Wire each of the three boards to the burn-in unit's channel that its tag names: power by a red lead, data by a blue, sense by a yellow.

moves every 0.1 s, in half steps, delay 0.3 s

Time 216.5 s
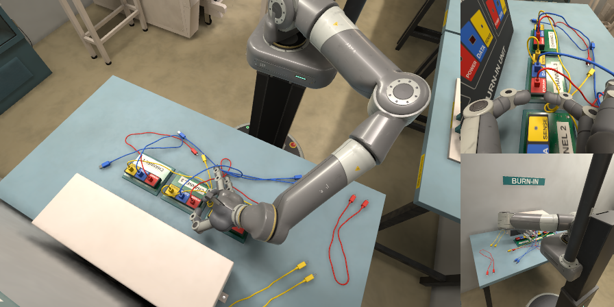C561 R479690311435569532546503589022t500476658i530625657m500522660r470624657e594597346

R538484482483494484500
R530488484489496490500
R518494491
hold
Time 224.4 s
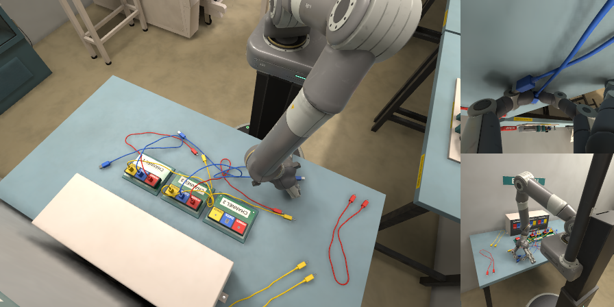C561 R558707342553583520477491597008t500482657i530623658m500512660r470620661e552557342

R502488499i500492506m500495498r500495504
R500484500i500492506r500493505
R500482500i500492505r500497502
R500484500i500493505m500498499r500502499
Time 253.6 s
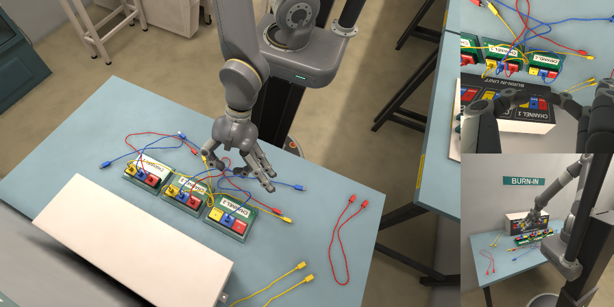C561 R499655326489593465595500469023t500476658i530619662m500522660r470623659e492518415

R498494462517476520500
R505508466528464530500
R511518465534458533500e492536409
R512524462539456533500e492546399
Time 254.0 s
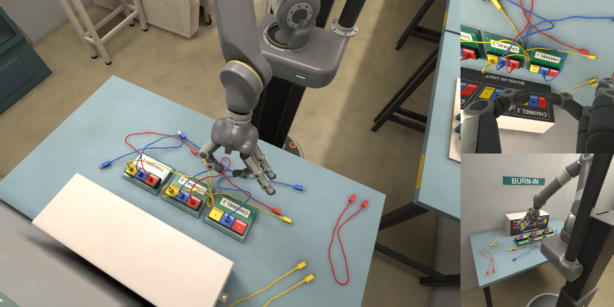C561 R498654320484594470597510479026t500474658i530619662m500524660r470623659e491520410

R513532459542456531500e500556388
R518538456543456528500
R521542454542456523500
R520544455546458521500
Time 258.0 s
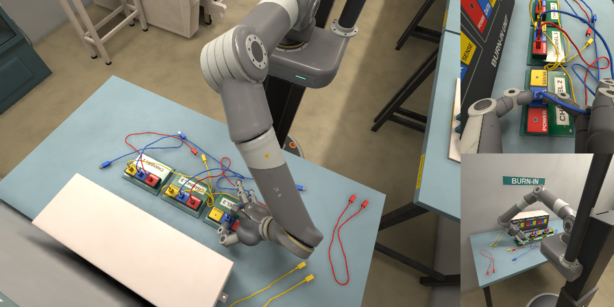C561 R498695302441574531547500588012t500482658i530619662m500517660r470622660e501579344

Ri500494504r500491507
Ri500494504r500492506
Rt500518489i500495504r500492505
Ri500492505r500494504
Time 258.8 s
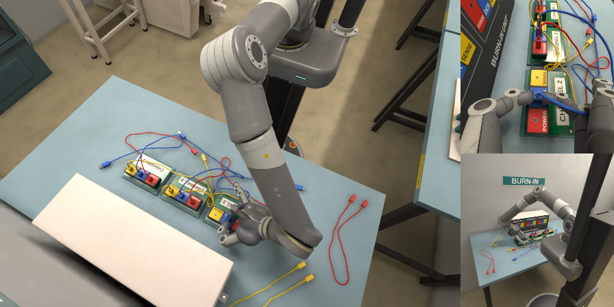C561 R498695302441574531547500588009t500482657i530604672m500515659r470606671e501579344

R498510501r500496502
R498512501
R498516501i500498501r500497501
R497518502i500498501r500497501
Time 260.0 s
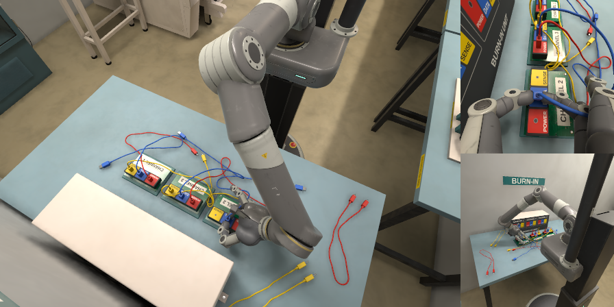C561 R497696302441575531547501589009t500483657i530598675m500516659r470595676e500580345

hold
hold
R497516502
R497518502
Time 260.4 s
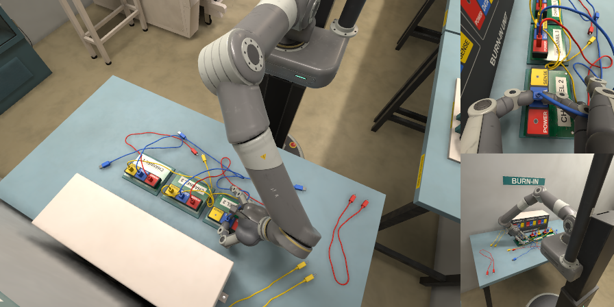C561 R497697302441575531547500588009t500483657i530598675m500515659r470595676e500581345

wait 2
R498508501
R500500500t500518489i500499500m500469480
R500498500t500512493i500506496m500477487r500508496
Rt500501498i500516491m500494496r500520489
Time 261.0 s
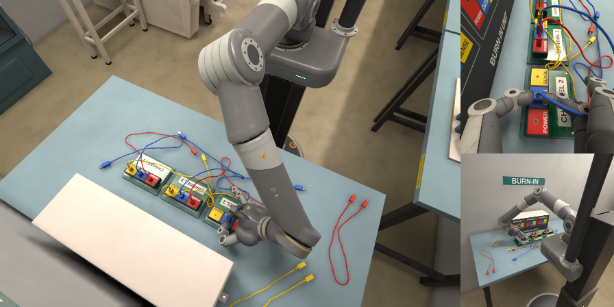C561 R497697302441575531547500588009t500483657i530598675m500515659r470595676e500581345

Rt500492500i500516490m500507500r500522487
Rt500491501i500516489m500509501r500520487
Rt500491502i500509493m500510501r500514489
Rt500495501i500509493m500506501
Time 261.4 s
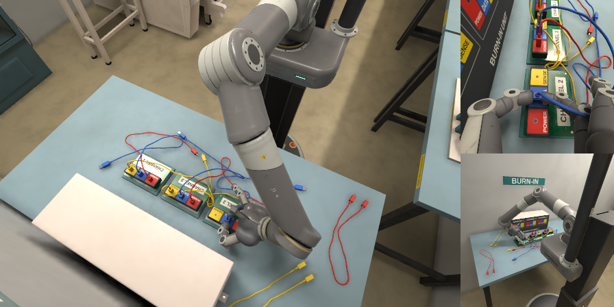C561 R497696302441575531547500588015t500479657i530613667m500518659r470614666e500580345

Rt500499500m500502500
R500498500i500505496m500499500
R504484500i500505496
R510466497
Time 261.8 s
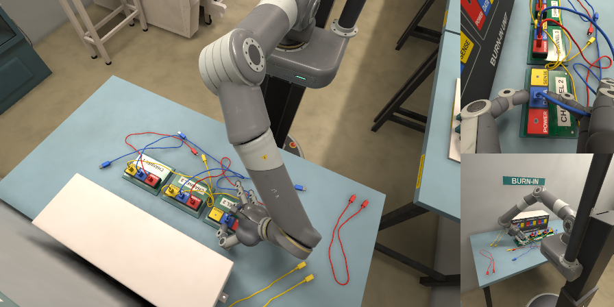C561 R497696302441575531547500588028t500473658i530621661m500525660r470624657e500580344

R523452488
R536446483e523474495
R537442480
R532444483
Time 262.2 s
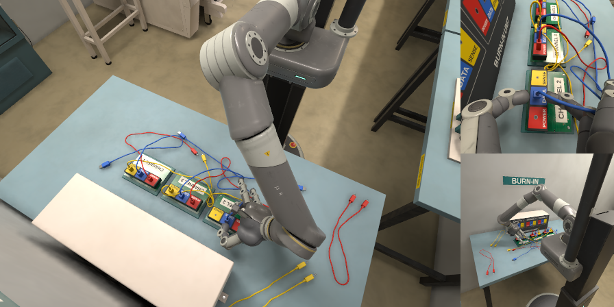C561 R501688300441575531546500589027t500474658i530624657m500524660r470625657e502575345

R525450487
R518464491
R509482495
R502494499
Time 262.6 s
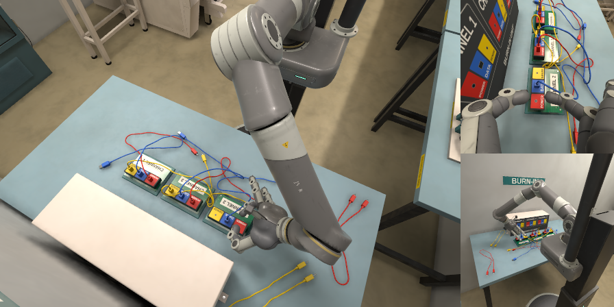C561 R507678297441575531546500589027t500474658i530625657m500524660r470625657e508568345

hold
hold
R509494495492494502500e496492505
R515490491483486503500t500502499i500498502m500495498r500498502e495480510
R520492490471478506500t500502500i500500499m500498500r500499500e488468519
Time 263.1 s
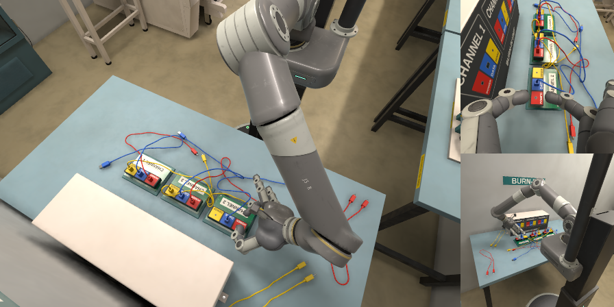C561 R508675296441575531547500588027t500474658i530625657m500524660r470625657e509567345

R524498490460468503500t500503499i500498502m500494498r500497502
R529504487457462495500t500501501i500500499m500501501r500501499
R533506482457460487500i500504497
R539510476461460475500e428490546
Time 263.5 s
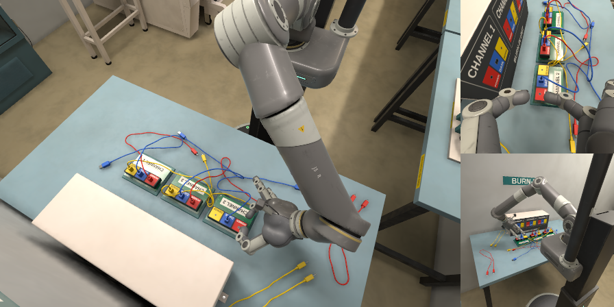C561 R512674294436576510534517592023t500475657i530623658m500521659r470623658e506560349

R543512471468462466500i500504497e412510551
R546514465476464461500i500501499e411528550
R552514459483466461500e415544545
R559516455490468461500e426556536
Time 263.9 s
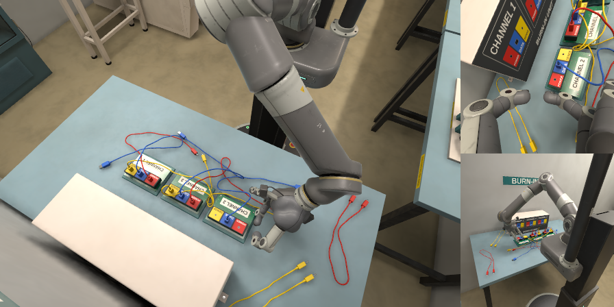C561 R520676288449580469511542590023t500476658i530624657m500522660r470625657e493558357

R560518452495468461500i500502498e438562529
R557518451500466462500e450562521
R553518452507464465500e464564510
R544516457513464471500e478564499
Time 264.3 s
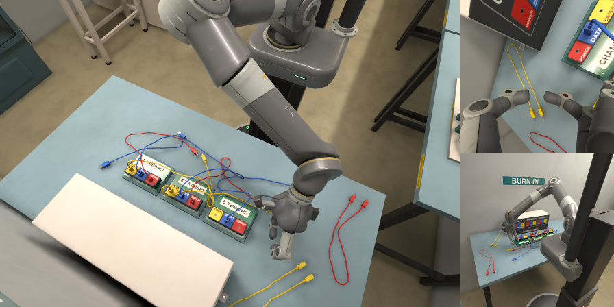C561 R533679279483586452503549587023t500476658i530622659m500522660r470625657e479569364

R537514461514466477500e484580493
R533512466518466484500e497586483
R531514470525462492500e527570460
R532514471532460502500e560546438
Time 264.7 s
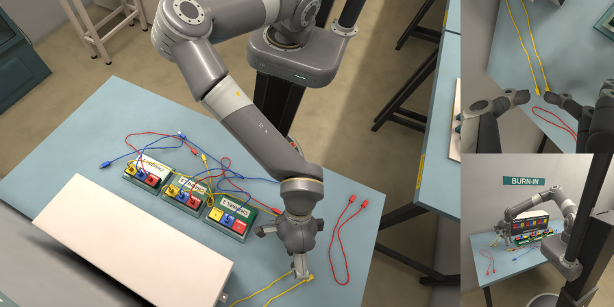C561 R545683269515590458491543590023t500476658i530623659m500522660r470625657e474583364

R531514474534462517500e594522419
R529514478532466525500
R523514484527474526500
R517514490518484522500
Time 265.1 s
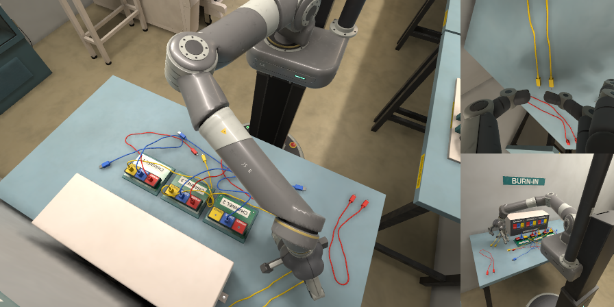C561 R553686262523597488462520590023t500476658i530623659m500522660r470625657e486594351

R509518495508492514500
R501518497
R497510499
hold
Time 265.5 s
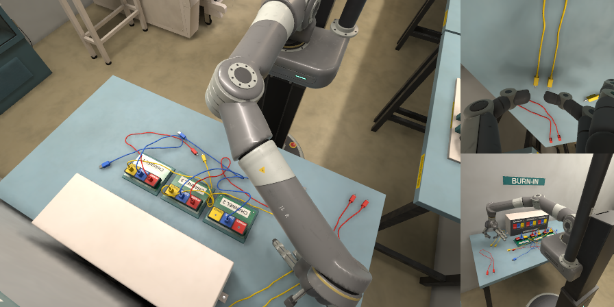C561 R557689260510599505448501585023t500476658i530623659m500522660r470625657e505595340

hold
R500500500
hold
hold
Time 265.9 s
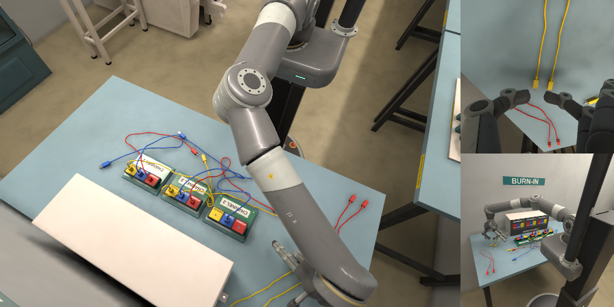C561 R557691260509599505448500585023t500476658i530623659m500522660r470625657e505596340

R496518498504504495500
R491538494509506488500
R487552489513510478500
R486556492515512475500
R498552501510510482500
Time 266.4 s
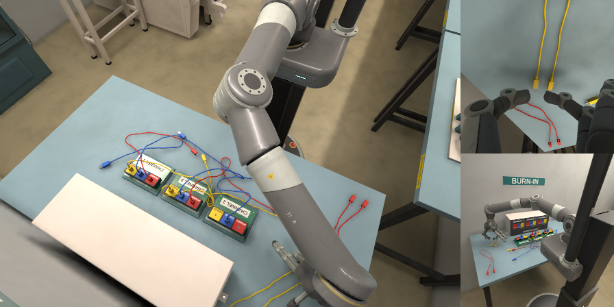C561 R556694260512599507449500586023t500476658i530623659m500522660r470625657e506600340

R514542508504504491500
R522524510502502496500
R521510511i500502498
R514506508i500502498
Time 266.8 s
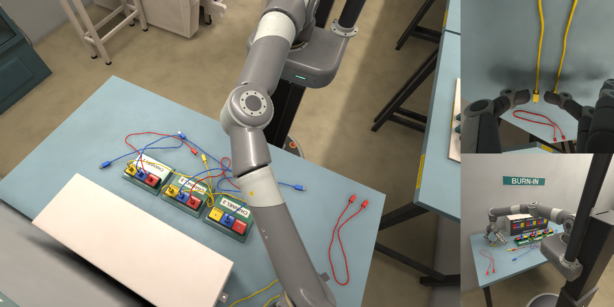C561 R555706259527595515455499590023t500476658i530623659m500522660r470625657e509612339

R507504503497500499500
hold
Rt500504499i500499501m500496500
Rt500505499m500495500
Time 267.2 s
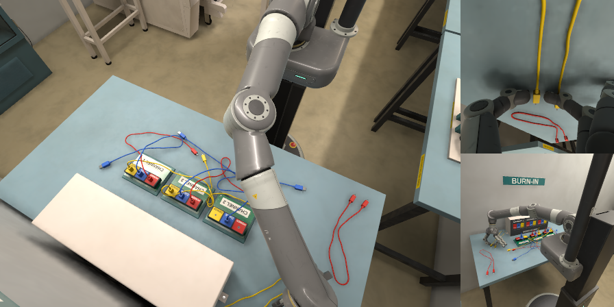C561 R559707260527595516455498590023t500476658i530625657m500522660r470625657e510612339

Rt500505500
Rt500504500i500499501m500496500
Rt500503500m500496500
Rt500503500m500496500
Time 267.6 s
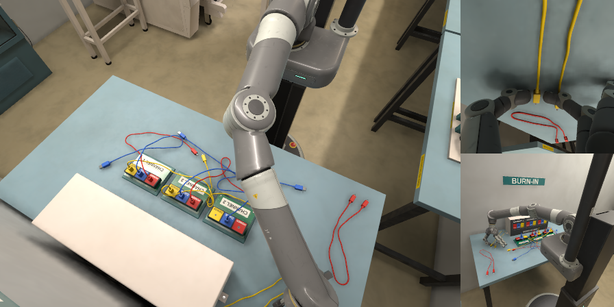C561 R559707261527595516455498589016t500479658i530626656m500518660r470625657e510612339

Rt500501500m500495500
Rt500500499m500498499r500499501
Rt500501498i500495505m500496497r500493506
Ri500491508
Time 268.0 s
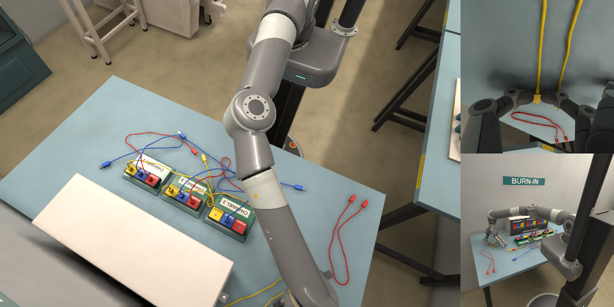C561 R559707261527595516455498589010t500482658i530626656m500515660r470625657e510612339

Rt500503499m500495498r500493506
Ri500491508m500496499r500492506
Ri500490508r500492506
R502496499t500503499i500490508r500492506
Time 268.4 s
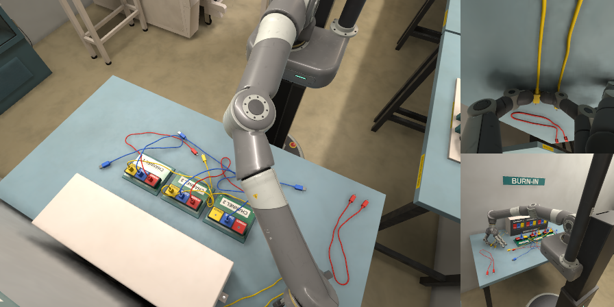C561 R559707261527595516455498589010t500481657i530625657m500514659r470619662e510612339

R502490499r500492505
R502486499
R499484498i500492506
R499484498i500492506r500496502
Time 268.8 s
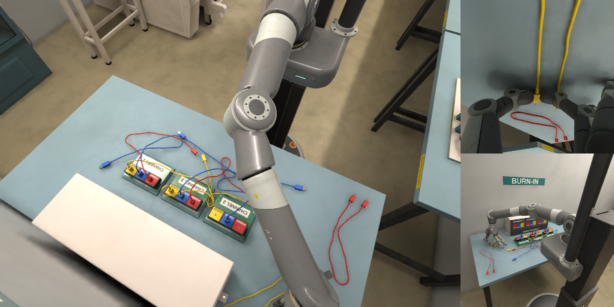C561 R559707261527595516455498589009t500482658i530621660m500514660r470611668e510612339

R500486500i500492505r500495502
Ri500492505r500495502
hold
Ri500493504r500499501
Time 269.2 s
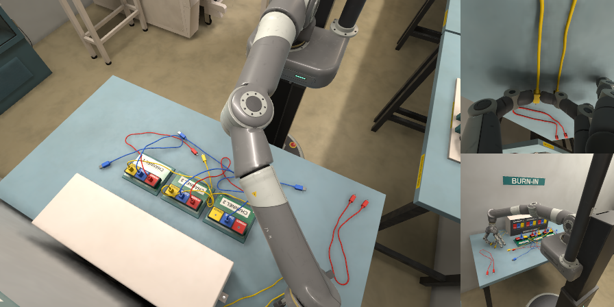C561 R559703261528595515456499590009t500482658i530612667m500514660r470604672e508610340

hold
R500496500t500504498i500496502m500494497r500501500
R500484500t500508496i500499500m500488494r500502499
R499470503t500511494i500499501m500482490r500500499
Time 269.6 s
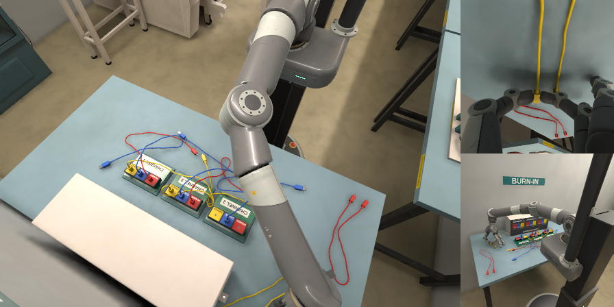C561 R559703261528595515456499590009t500482658i530604672m500514660r470601673e508609340

R488452512501500506500t500511494i500497502r500497501e482472504
R479442522505500511500t500511494i500495502m500482490r500495502
R470446535507500524500i500496502r500496503
R462456545510502536500i500497501r500496502
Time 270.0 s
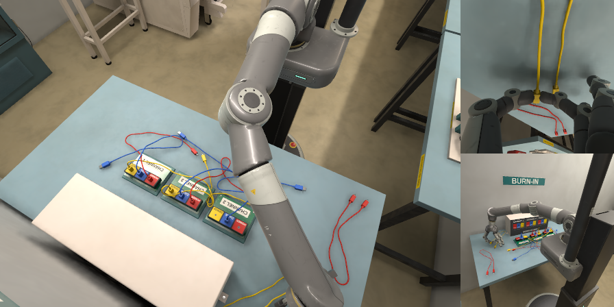C561 R559698261527595515456499590007t500483657i530602673m500513659r470601673e505605340

R457464549513504541500i500498501
R453470554514506538500
R447472558512506535500
R442474563510504531500
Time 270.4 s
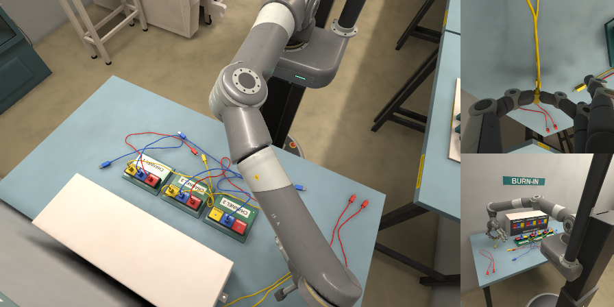C561 R550686271504598521460482590007t500483657i530597675m500513659r470595676e504591341

R443474565510504529500e492450514
R442474563510504529500e494456513
R441474561509504530500e498454513
R441474561508504533500e504452514
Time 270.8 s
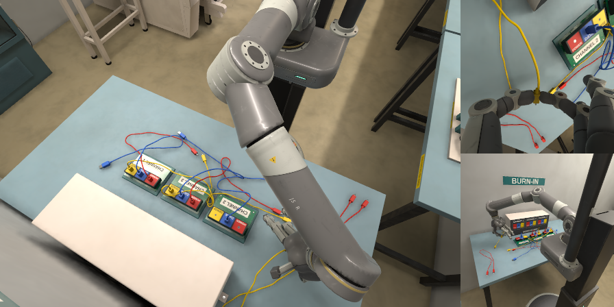C561 R537680284482594528470468590007t500483657i530596676m500513659r470595676e502578344

R442476559506506534500
R441476553506510536500
R438474545504512537500
R435474535502514538500e526472501
